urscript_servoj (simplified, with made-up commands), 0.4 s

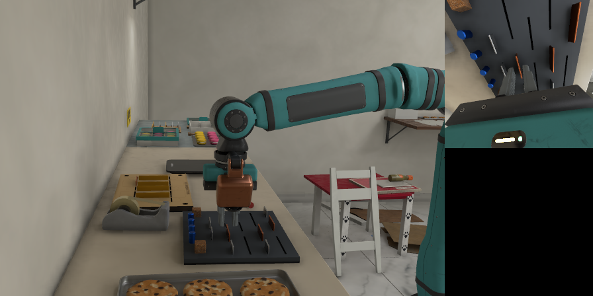R joints 15 -6 107 0 79 -85, 577 -142 52, 0 0 -100, -94 35 0, 18. Base. Camera 999 682 404, -43 -88 -20, -90 43 3
servoj([0.2690, -0.1003, 1.8608, 0.0001, 1.3764, -1.4865])
rq_move(214)
set_base([0.000, 0.000, 0.0000])

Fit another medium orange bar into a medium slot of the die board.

servoj([0.2696, -0.0962, 1.8953, 0.0001, 1.3385, -1.4871])
